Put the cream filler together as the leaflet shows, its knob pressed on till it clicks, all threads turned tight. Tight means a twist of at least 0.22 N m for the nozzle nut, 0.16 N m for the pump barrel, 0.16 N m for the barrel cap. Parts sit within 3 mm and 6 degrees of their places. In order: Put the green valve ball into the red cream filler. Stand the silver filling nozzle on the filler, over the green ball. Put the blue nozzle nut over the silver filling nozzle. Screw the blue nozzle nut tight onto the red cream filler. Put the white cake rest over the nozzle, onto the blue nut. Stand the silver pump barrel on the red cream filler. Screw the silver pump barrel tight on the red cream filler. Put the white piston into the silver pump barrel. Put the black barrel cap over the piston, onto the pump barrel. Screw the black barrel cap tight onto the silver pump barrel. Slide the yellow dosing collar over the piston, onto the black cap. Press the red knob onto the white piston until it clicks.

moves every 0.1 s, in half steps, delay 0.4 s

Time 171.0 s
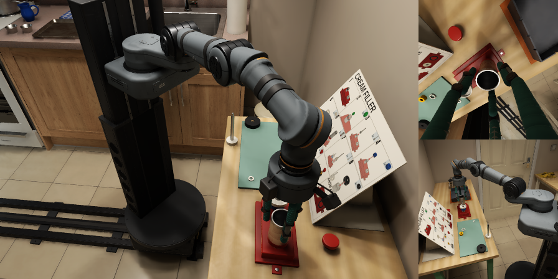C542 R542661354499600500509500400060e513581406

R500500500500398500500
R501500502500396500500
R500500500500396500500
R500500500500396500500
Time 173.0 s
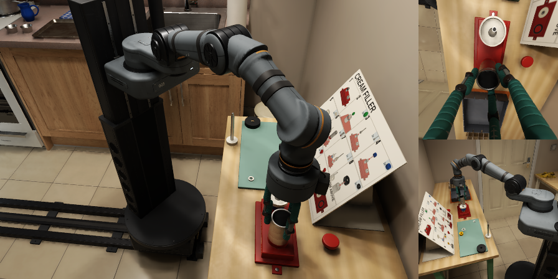C542 R542661355500600500575500566050e511573403

R500500497499598498500
R500500497499600498500e506512508
R500500497499600498500
R500500497499598498500
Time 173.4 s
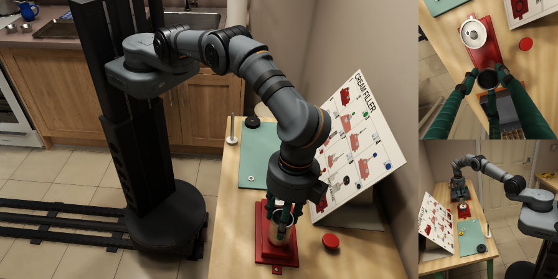C542 R542661355500600500598500519050e512574404

R500498497499598498500
R500498497499600498500
R499498498499600498500e505524504
R499498498499600498500
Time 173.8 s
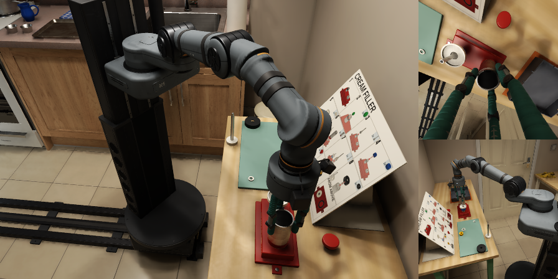C542 R542661355500600500585500448050e513577405

R499498498499598498500
R499498498499598498500
R499498498499598498500
R500498500499600498500
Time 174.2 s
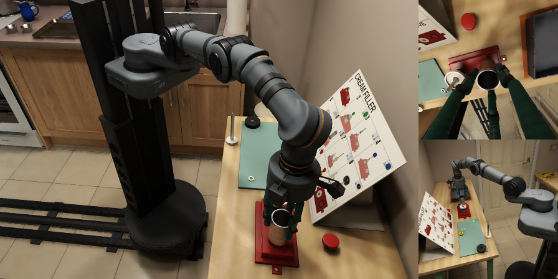C542 R542661355499600500527500404050e514581406

R500498500499598498500
R500498500499582498500
R500498500500566500500
R500498500500546500500
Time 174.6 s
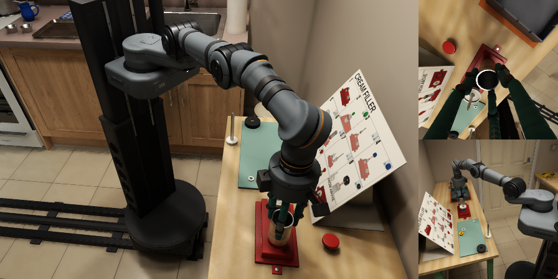C542 R542661355499600500455500410050e514585406

R499498498499532498500
R499498498499520498500
hold
hold
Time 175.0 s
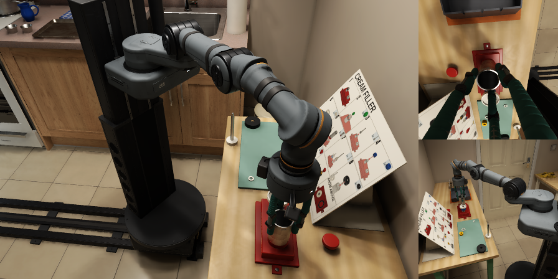C542 R542661355499600500413500451051e514588406

R500498497500504500512
hold
hold
R501502502
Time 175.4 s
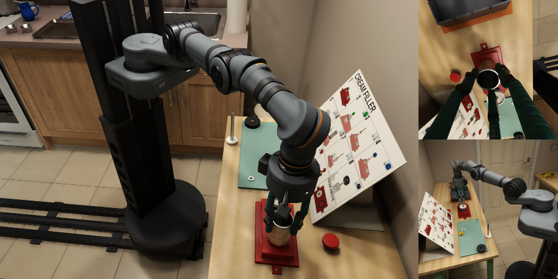C542 R542661355500600500407500463050e514588407

hold
hold
hold
R500496500
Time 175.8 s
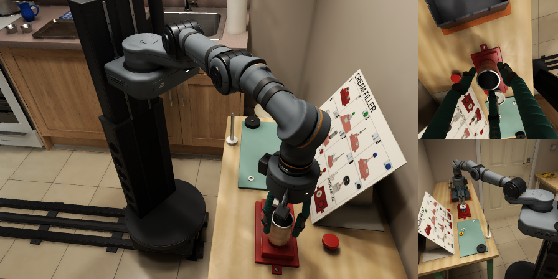C542 R542661354500600500406500465063e514588406

R500490500
R501478502
R500464503
R498448501
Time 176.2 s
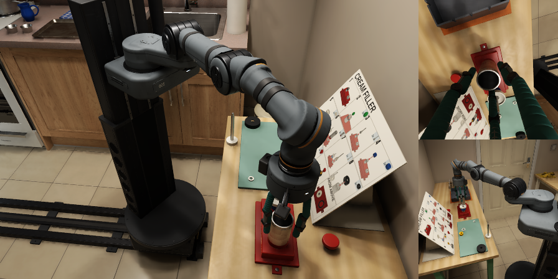C542 R542661354500600500406500465062e514588406

R499438498
R500444500
R500456500
R500474500
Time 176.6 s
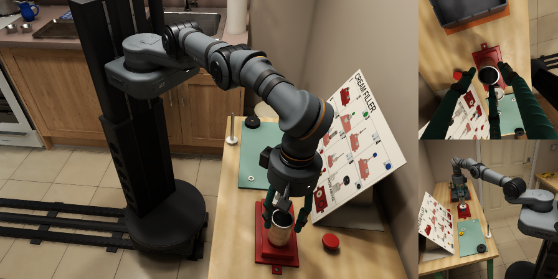C542 R542655355500600500406500465062e514585406

R500488500
R500496500
hold
hold
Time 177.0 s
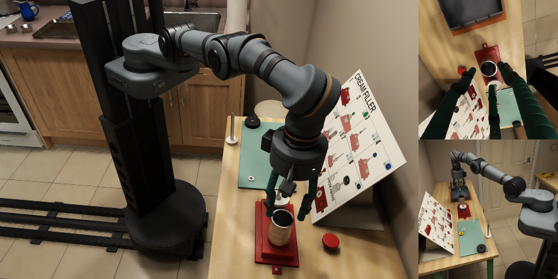C542 R542644354500600500406500465062e513578405

hold
Re503506500
R500502500
Re502494503
Re504488505
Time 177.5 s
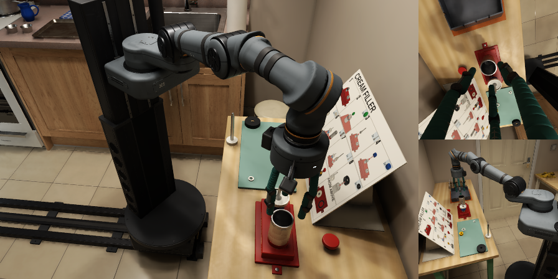C542 R542643355500600500406500465062e513577405

Re504486505
Re504488505
Re504488505
Re504484505
